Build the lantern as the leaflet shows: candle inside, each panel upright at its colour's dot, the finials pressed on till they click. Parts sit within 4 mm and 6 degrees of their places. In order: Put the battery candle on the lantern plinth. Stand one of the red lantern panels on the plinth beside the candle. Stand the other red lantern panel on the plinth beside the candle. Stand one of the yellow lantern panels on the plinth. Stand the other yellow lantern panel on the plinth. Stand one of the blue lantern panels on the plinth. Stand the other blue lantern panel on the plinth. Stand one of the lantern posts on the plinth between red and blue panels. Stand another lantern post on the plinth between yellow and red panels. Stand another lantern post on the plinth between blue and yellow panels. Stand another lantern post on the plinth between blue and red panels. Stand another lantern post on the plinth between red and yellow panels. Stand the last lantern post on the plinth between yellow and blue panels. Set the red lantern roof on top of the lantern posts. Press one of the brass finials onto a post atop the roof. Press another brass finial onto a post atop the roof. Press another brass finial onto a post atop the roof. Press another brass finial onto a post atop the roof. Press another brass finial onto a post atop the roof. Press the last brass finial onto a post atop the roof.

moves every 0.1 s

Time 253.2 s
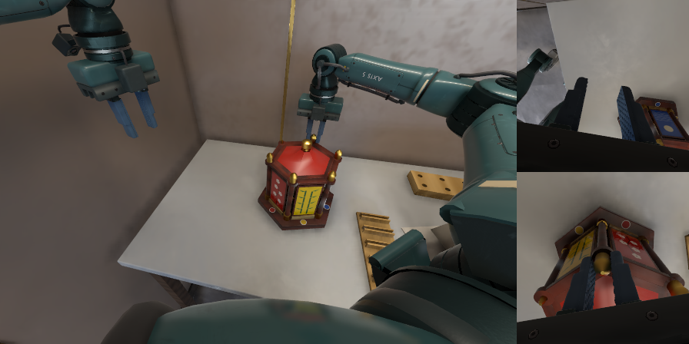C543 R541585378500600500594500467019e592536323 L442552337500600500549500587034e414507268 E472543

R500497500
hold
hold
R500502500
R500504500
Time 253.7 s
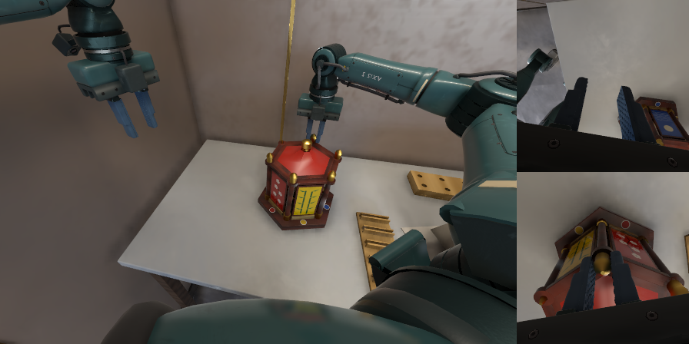C543 R541585378501600500594499467019e592536323 L442552337500600500549500587034e414507268 E472543

R500503500
hold
R500502500
hold
R500502500500500500515
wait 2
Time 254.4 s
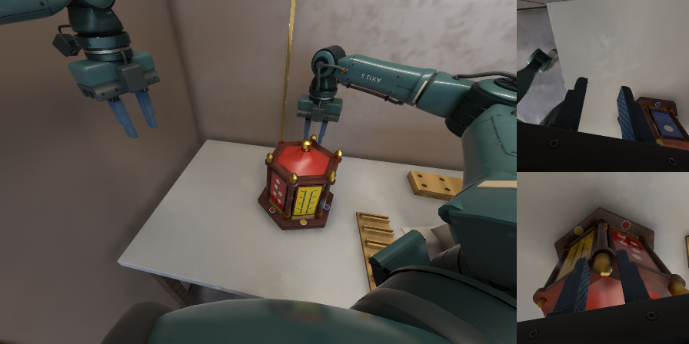C543 R541586378501600500594499467034e592536323 L442553337500600500549500587034e414507268 E472543

hold
R500499500
R500496500
R500493500
R500488500
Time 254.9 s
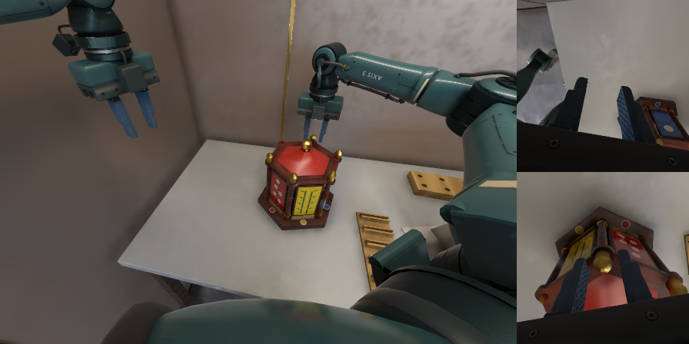C543 R541584378500600500594499467034e592536323 L442552337500600500549500587034e414507268 E472543

R500483501500501500508
R502482508499505500500
R504485515498510500500
R504493521497518502500
R505501523496526503500
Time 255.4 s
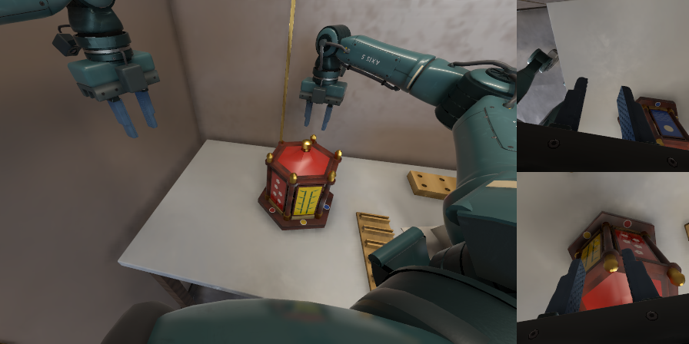C543 R542577385498600496585500448042e588533326 L442552337500600500549500587034e414507268 E472543

R505507522496529503500e485498508
R504509521496529503500
R503509520497529504500
R503510519497530505500
R503511518498530505500
